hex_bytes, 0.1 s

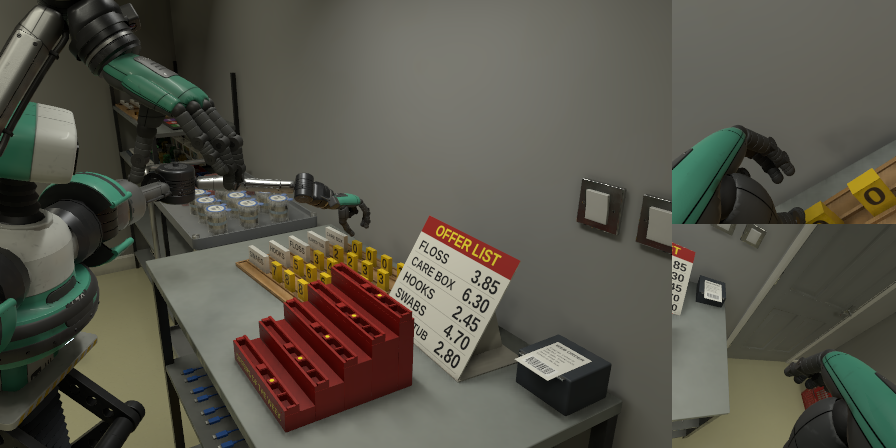R -174 161 621, 0 100 0, 99 0 -11, 96, tips 15 -12 123, 21 106 124, 4 106 125, -13 107 122, -28 104 102. L 55 557 1513, 28 93 21, -78 36 -52, 32, tips 15 -23 124, 24 -70 126, 6 -71 125, -10 -40 66, -21 -39 60. Base. Camera 660, 0 34 94, 100 1 0

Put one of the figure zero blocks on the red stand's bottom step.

8008008008008008000008008008008008008008008008008008008008008008007FE81781880F8147F8AA2800800800800800800800800800800800800800800800800800800
